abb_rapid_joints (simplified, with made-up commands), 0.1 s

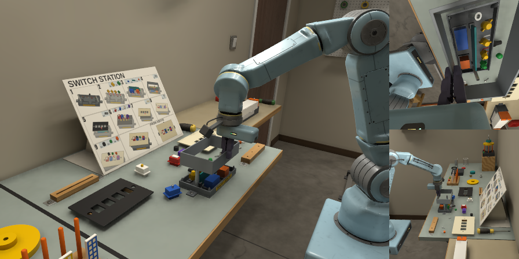R joints -33 15 -2 107 -17 68 101, 431 232 104, -1 1 -100, 100 2 -1, 2. Torso joints 404. Camera 125 903 437, 49 -80 -34, -84 -54 5
MoveAbsJ [-33.2,15.2,-1.9,107.1,-17.1,67.8,101.0], v10, fine, tool0;
g_MoveTo 2.2;
Set_torso [403.8];

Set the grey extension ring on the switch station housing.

MoveAbsJ [-32.9,15.2,-2.0,107.5,-17.2,67.6,100.5], v60, fine, tool0;
g_MoveTo 0.5;
